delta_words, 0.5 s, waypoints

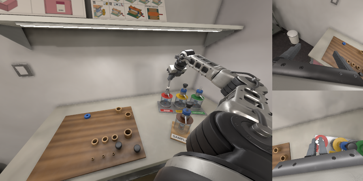R 258 250 649, -13 85 51, 97 1 23, 10. L -470 201 2, -49 54 68, 81 -1 59, 110. Base. Head -48 29. Camera 1369, 0 48 88, 100 0 0

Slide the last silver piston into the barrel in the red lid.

R down 67 tipaway 0 close 10 L away 1 B500500500
